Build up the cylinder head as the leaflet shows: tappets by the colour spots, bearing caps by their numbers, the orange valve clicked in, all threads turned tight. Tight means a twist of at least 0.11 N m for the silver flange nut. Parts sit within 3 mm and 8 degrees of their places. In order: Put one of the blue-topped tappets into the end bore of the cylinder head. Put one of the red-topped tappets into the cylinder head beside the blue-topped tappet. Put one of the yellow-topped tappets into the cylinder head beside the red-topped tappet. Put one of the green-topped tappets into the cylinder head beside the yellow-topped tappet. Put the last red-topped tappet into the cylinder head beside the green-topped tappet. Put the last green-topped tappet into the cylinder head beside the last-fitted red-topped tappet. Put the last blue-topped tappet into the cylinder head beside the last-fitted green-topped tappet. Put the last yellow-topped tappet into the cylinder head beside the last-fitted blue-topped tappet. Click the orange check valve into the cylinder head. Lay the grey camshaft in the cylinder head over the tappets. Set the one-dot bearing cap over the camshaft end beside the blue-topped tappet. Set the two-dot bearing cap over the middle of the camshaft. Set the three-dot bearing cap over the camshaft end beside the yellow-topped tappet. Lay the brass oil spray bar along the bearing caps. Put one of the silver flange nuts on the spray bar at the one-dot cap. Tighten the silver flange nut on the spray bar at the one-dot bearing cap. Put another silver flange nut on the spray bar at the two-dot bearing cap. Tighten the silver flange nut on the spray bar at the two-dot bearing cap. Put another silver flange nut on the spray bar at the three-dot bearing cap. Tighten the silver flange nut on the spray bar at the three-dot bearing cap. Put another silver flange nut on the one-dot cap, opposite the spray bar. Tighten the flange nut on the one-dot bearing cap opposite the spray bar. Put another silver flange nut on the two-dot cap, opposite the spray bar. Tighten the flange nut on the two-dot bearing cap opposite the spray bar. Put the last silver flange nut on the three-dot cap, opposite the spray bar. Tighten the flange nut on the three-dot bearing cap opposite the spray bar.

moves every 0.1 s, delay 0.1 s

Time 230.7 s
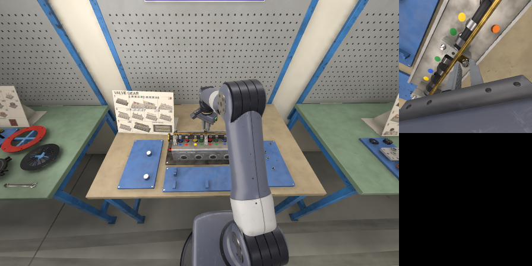C548 R508650394501600500414501551018e525550322 E500548

R501499499500447501500
R501499499500447501500
R501499499501447500500
R501499499501448500500
R500499499500447501500
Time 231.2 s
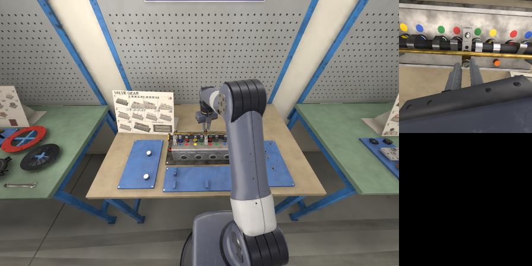C548 R508650394500600500411501454018e525550322 E500548

R500499500500447501500
R501499499500447500500
R501499499500448500500
R500499499500448501500
R501500499500447501500
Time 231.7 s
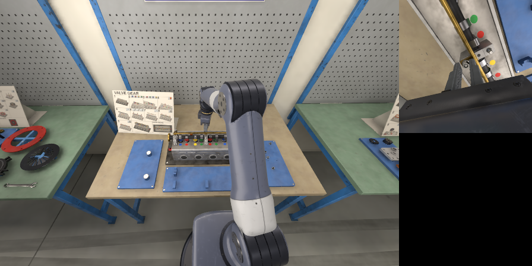C548 R508650394500600500491500400018e525550322 E500548

R501500499501447501500
R501499499501447501500
R501499499500448500500
R501499499500448500500
R500499499500451501500
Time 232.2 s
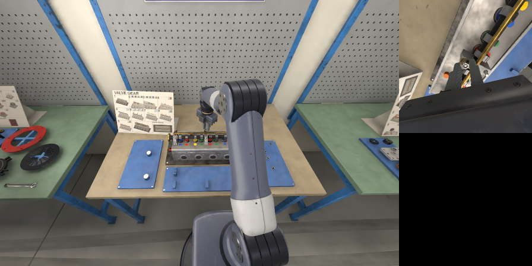C548 R508650394499600500580500439018e525550322 E500548

R501499498500470501500
R501499498501489500500
R501499499
R501499499500500500489
R501500499
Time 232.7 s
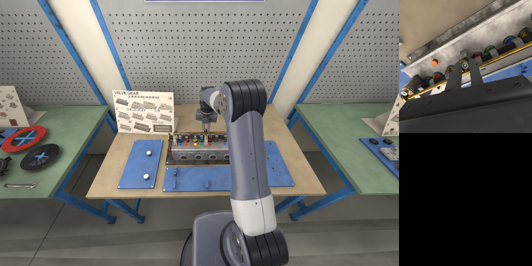C548 R508650394500600500598500483018e525550322 E500548

hold
R501500499
hold
hold
R501500499500523500500
R501500499500545500500
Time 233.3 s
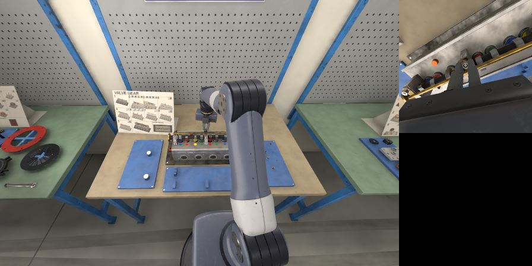C548 R508650394499600500598501478012e525550322 E500548

R501500499500552499500
R501500499500552499500
R501500499500553499500
R501500499500553500500
R501500499500553500500
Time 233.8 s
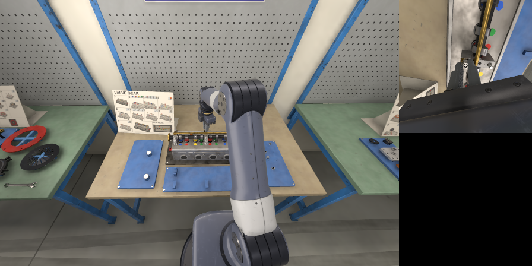C548 R508650394500600501535501406012e525550322 E500548

R501500499500553500500
R501500499499553499500
R501500500499552499500
R501500500500553500500
R501500500501553500500
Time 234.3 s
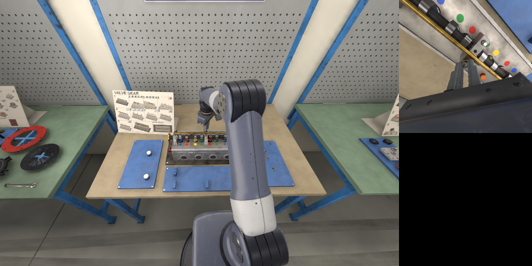C548 R508650394500600500439500421012e525550322 E500548

R502500500500552499500
R502500500500552499500
R502500500500553499500
R502500500501553499500
R502500500501552499500
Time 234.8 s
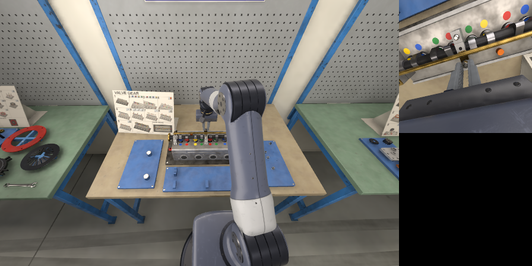C548 R508650394500600500400500510012e525550323 E500548

R502500500500552499500
R502500499500553500500
R502500499500552499500
R502500499500552499500
R502500499500552499500
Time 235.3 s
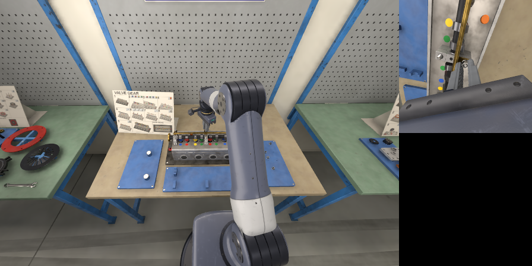C548 R508650394500600499454501589012e525551322 E500548

R502500499500553499500
R502500499500553499500
R502500499500552499500
R502500499500549499510
R502499499500530499506
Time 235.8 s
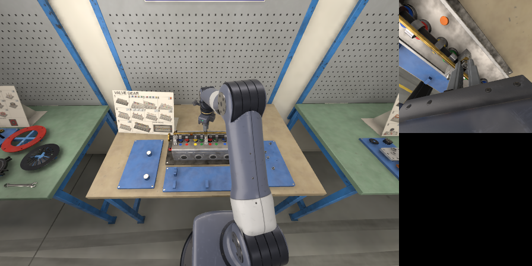C548 R508650394500600499550501587012e525551322 E500548

R501498499500507500500
R500498499500479500500
R501498499500457500500
R501499499500449501500
R501499499500447501500
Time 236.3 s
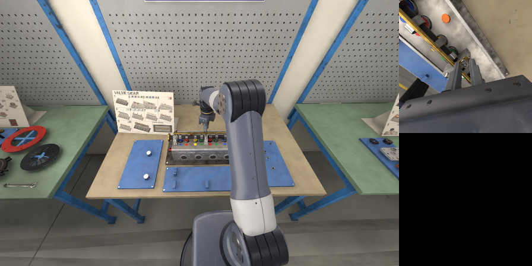C548 R508650394501600499527501596018e525551322 E500548

R501499499500447501500
R500499499500447501500
R501499499500448501500
R501500499501447501500
R501500499501448501500
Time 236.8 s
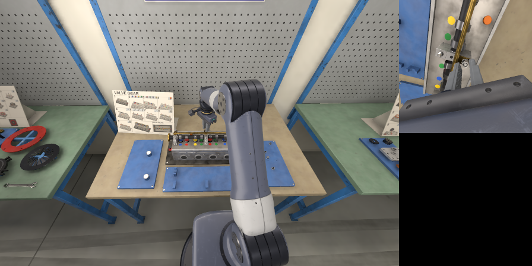C548 R508650394500600499433501574018e525551322 E500548

R500499499500448500500
R500498499500447500500
R501499499500447500500
R501499499500448501500
R501499499500447501500
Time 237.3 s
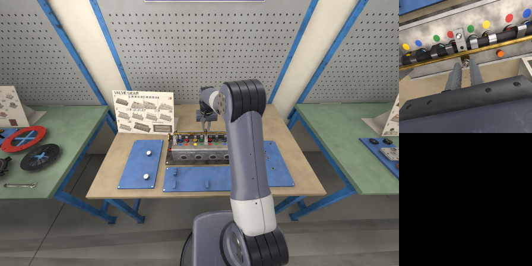C548 R508650394501600500402501483018e525550322 E500548

R501499499500448500500
R501499499500447500500
R500499499500447501500
R500499499500447501500
R501499499501448501500
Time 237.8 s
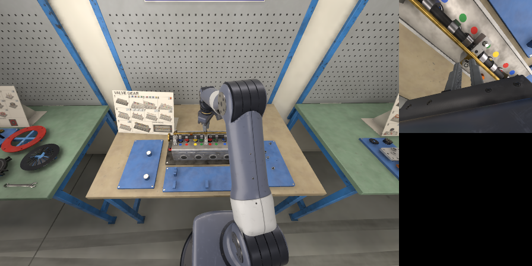C548 R508650394500600500462500407018e525550322 E500548

R501500499501448501500
R501499499500447500500
R501499499500447500500
R500499499500447501500
R501499499500447501500
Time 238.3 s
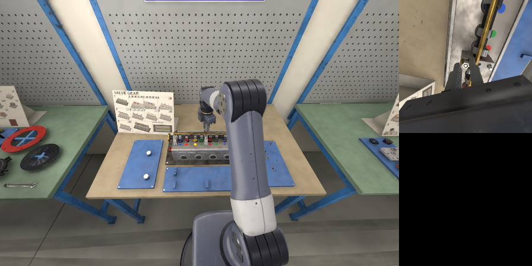C548 R508650394500600500558500419018e525550322 E500548

R501500499501448501500
R501500499501451500489
R501500499500470500500
R500500499500490500500
hold
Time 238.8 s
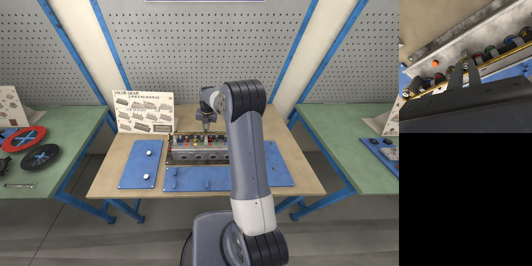C548 R508650394500600500598500482013e525550322 E500548

R501500498500500500500
R501500498500500500495
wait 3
R501500498500523500500
R501500498500545500500
R501500499499552500500
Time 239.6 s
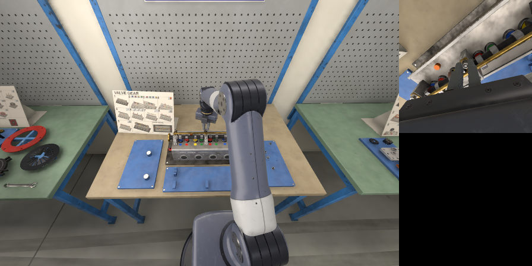C548 R508650394500600500592501460012e525550322 E500548

R501500499499553500500
R501500499500553499500
R501500499500554499500
R501500499500553499500
R501500499500552500500
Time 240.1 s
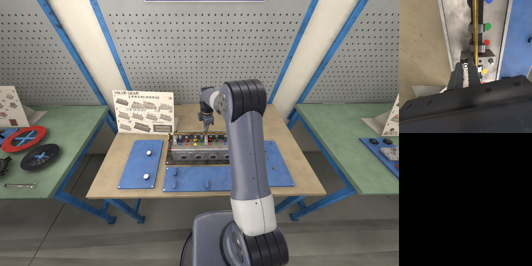C548 R508650394500600500515500401012e525550322 E500548

R501500499500552500500
R501500500500553500500
R501500500500553499500
R501500500500553499500
R501500500500553500500
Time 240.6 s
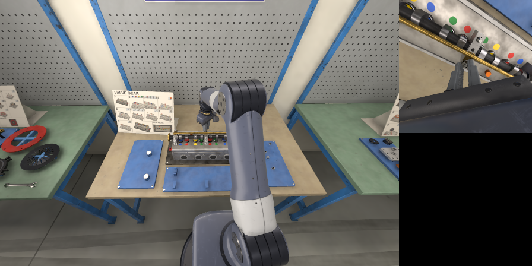C548 R508650394500600500425501434012e525550322 E500548

R501500500500553500500
R501500500500552499500
R502500500500553499500
R502500500501552499500
R502500500501553499500
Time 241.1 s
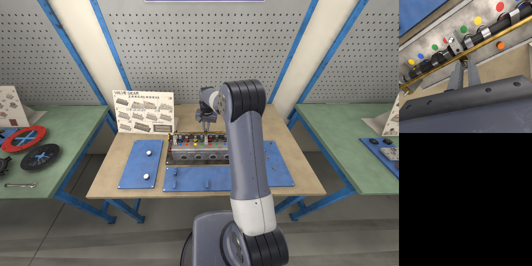C548 R508650394500600500404500529012e525550322 E500548

R502500500500553499500
R502500500500552499500
R502500500500553499500
R502500500500553499500
R502500500500552499500
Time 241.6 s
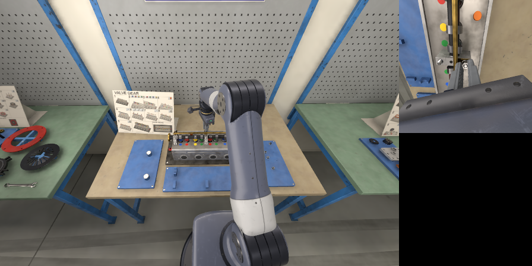C548 R508650394500600499473501596012e525551323 E500548

R503500499500553499500
R503500499500553499500
R502500499500549499510
R502499499500530499506
R502498499500506500500
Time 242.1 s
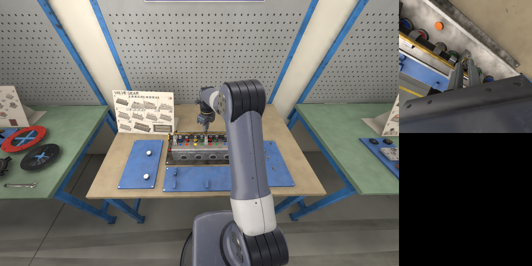C548 R508650394500600499562501579017e525551323 E500548

R501497499500479500500
R501498499500458500500
R501499499501449501500
R501499499501448501500
R501499499500447500500
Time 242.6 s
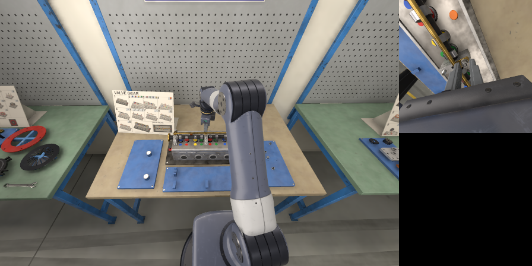C548 R508650394500600500507500600018e525550322 E500548

R500499499500447500500
R500499499500447501500
R501499498500447501500
R501500499500447500500
R501499499500447500500
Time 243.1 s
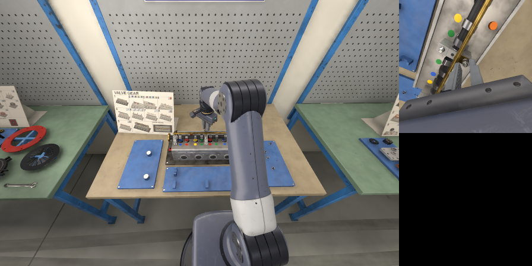C548 R508650394501600500419501559018e525550322 E500548

R501499499500447501500
R501499499500448501500
R500499499500448501500
R500499499500447500500
R501499499500447500500
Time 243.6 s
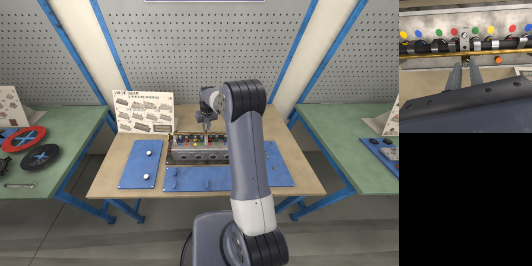C548 R508650394500600500407500463018e525550322 E500548

R501499499500448501500
R501499499500448501500
R501499499501447501500
R500499499501447501500
R500499499500447500500
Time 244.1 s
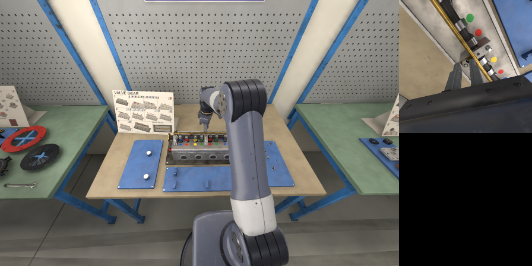C548 R508650394500600501481500402018e525550322 E500548

R501499499500448500500
R501500499500447501500
R501500499500447501500
R501500499501447500500
R501500499501448500500
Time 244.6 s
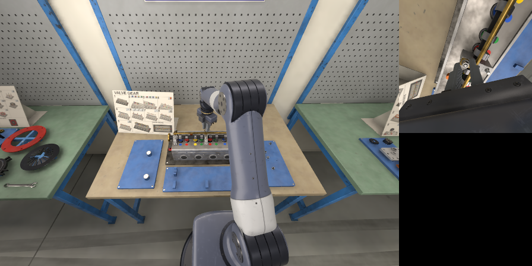C548 R508650394500600500573500431018e525550322 E500548

R500500499500450501489
R500500499500469501500
R501500499500489500500
hold
hold
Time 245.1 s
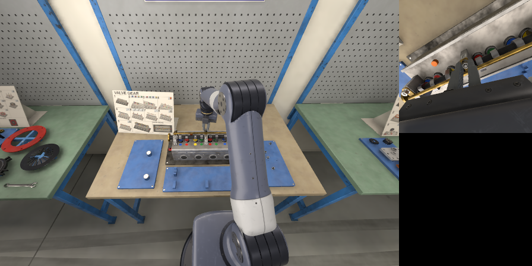C548 R508650394500600500598500483012e525550322 E500548

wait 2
R501500499500522500500
R501500499500543500500
R501500499500550500500
R501500499500550499500
R501500499500551499500
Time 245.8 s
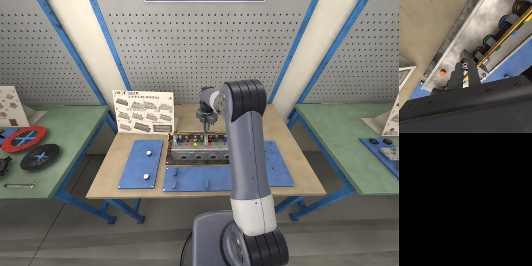C548 R508650394499600500577501436012e525550322 E500548

R501500499500550500500
R501500499500551500500
R501500499500551499500
R501500499500551499500
R501500500500551500500
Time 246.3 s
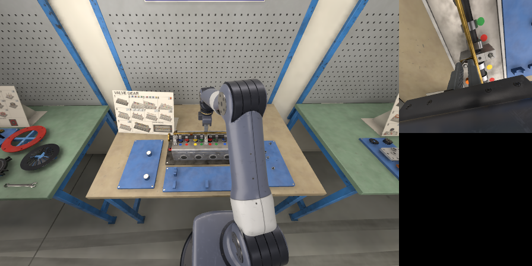C548 R508650394500600501491501400012e525550322 E500548

R501500500500551500500
R501500500500551500500
R501500500500551500500
R501500500500550499500
R501500500500551499500
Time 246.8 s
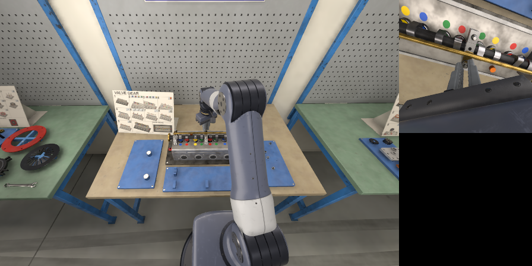C548 R508650394500600500413500451012e525550322 E500548

R501500500500551499500
R502500500501551500500
R502500500501550499500
R502500500500551499500
R502500500500551499500
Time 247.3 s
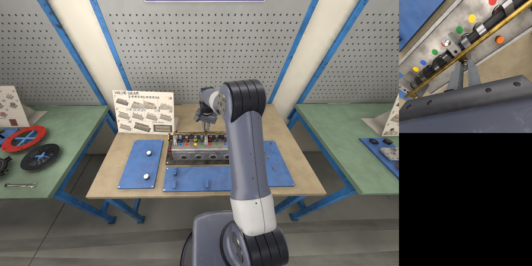C548 R508651394500600500410500543012e525550322 E500548

R502500500500550499500
R502500500500550499500
R502500500500551499500
R502500499500551499500
R502500499501544499500
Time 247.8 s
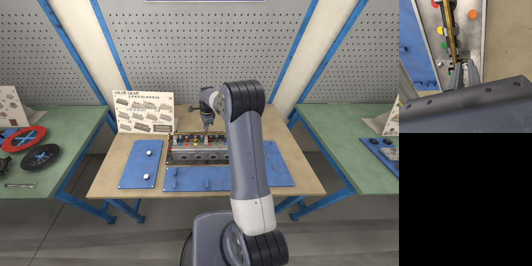C548 R508651394500600499485501599012e525551323 E500548

R502500499500538499500
R502500499500532500500
R502500499500527500500
R502500499500522499500
R502500499500518499500
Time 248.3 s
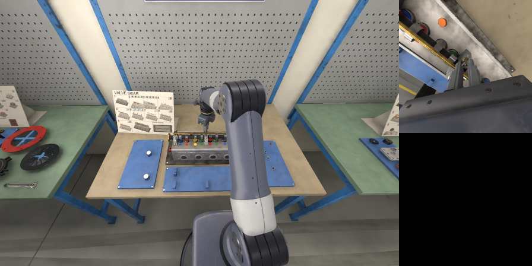C548 R508651394499600499551501586012e525551323 E500548

R502500499500512500500
R502500499500506500500
R502500499500504500500
R502500499500504500500
R501499499500500500500
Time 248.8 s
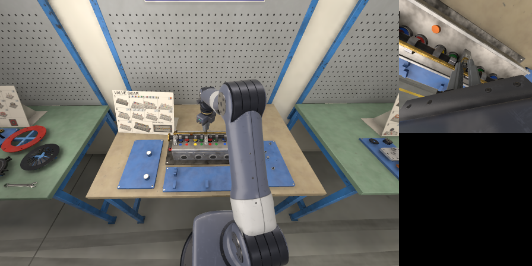C548 R508651394499600499567501574012e525551323 E500548

hold
hold
hold
hold
R501499499500500500510
R501499499500500500503
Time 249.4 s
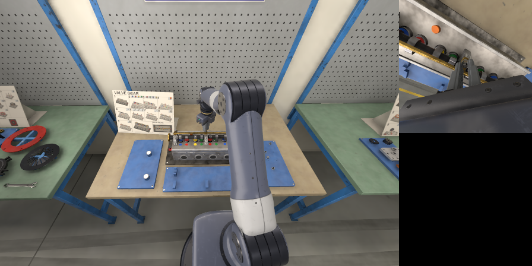C548 R508651394500600499567501574012e525551323 E500548

hold
R504494499500498500500
R510486498500495500500
R524485496501489501500
R540492494501481501503
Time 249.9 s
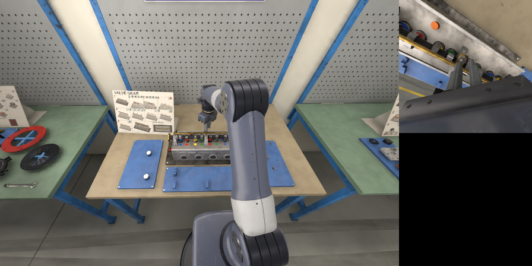C548 R511647394500600499563501578015e526550322 E500548

R550497494500477500500
R553499493500475500500
R552500493500474500500
R553499493500474500500
R552499493500475500500
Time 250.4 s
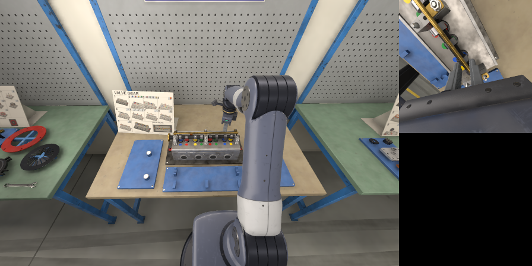C548 R538646391500600499522501598018e538545318 E500548

R552499493501475500504
R551504493501475500500
R549511493500476500500
R545520494500477500500
R542528494500479500500
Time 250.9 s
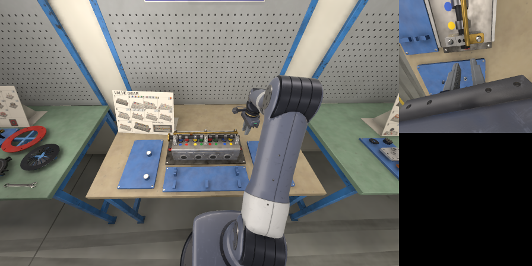C548 R566650388500600500475500597022e550546318 E500548

R540532494500480500500
R540533495501480500500
R541532495501480500503
R541533494500481500500
R539533494500481499500
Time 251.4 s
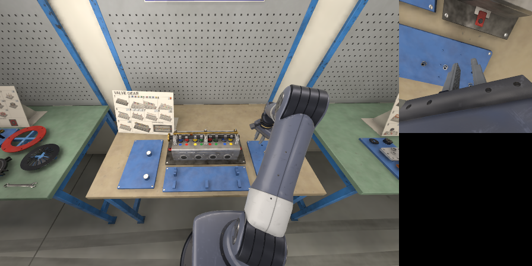C548 R589668386499600499441500580025e563555324 E500548

R537531495501481499500
R532526495501484500500
R523518496500489500500
R513510498500493499500
R505504499
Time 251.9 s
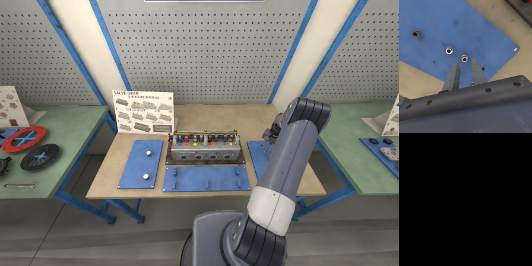C548 R606682384500600499420500561025e575567328 E500548

R500500499501500500500
hold
hold
R499505499
R499514499500502500500
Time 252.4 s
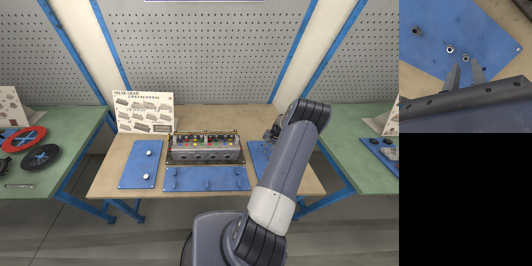C548 R606683384500600500420500560025e576568328 E500548

R499518499
R499517499
R499511499
R499505499
R500501499
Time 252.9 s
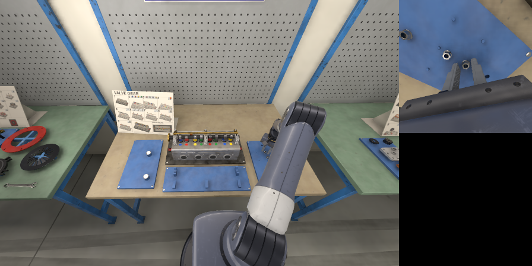C548 R606691384500600500421500561025e577573331 E500548

hold
R500499499500500500475
hold
hold
hold
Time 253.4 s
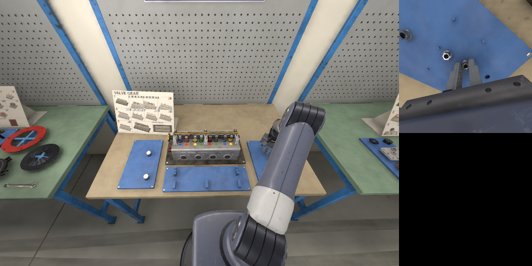C548 R606691384500600500421500561013e577573331 E500548

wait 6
R499499499
R498500499
hold
hold
R500498499
